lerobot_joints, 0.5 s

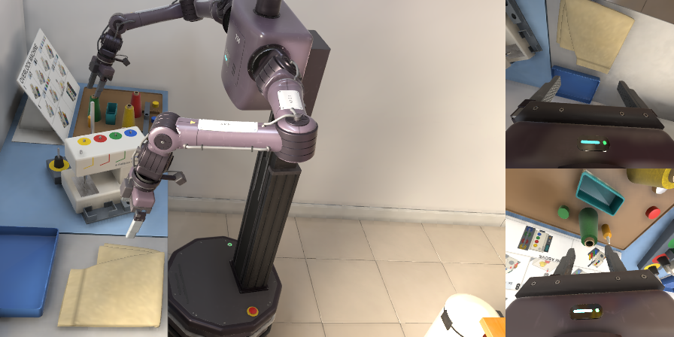R joints 26 66 -41 70 -53 -5 57, 505 -491 138, 32 12 -94, -34 94 0, 56. L joints 118 80 -125 103 -67 3 113, 479 407 320, 24 -10 -97, 1 99 -10, 110. Torso joints 871. Base. Camera 627 1388 1282, -33 -72 -61, -94 28 18
{"right_j1.pos": 26.0, "right_j2.pos": 66.3, "right_j3.pos": -40.7, "right_j4.pos": 70.3, "right_j5.pos": -53.3, "right_j6.pos": -5.4, "right_j7.pos": 57.4, "right_grip.pos": 51, "left_j1.pos": 117.9, "left_j2.pos": 80.2, "left_j3.pos": -124.6, "left_j4.pos": 103.2, "left_j5.pos": -66.8, "left_j6.pos": 3.1, "left_j7.pos": 112.6, "left_grip.pos": 100, "t1.pos": 871.3, "forward.pos": 0.0, "left.pos": 0.0, "turn_left.pos": 0.0}

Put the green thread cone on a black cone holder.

{"right_j1.pos": 27.0, "right_j2.pos": 62.3, "right_j3.pos": -45.2, "right_j4.pos": 64.1, "right_j5.pos": -48.7, "right_j6.pos": -4.1, "right_j7.pos": 54.4, "right_grip.pos": 51, "left_j1.pos": 118.0, "left_j2.pos": 80.2, "left_j3.pos": -124.6, "left_j4.pos": 103.3, "left_j5.pos": -67.0, "left_j6.pos": 3.2, "left_j7.pos": 112.6, "left_grip.pos": 100, "t1.pos": 870.5, "forward.pos": -0.1, "left.pos": 0.0, "turn_left.pos": 0.0}
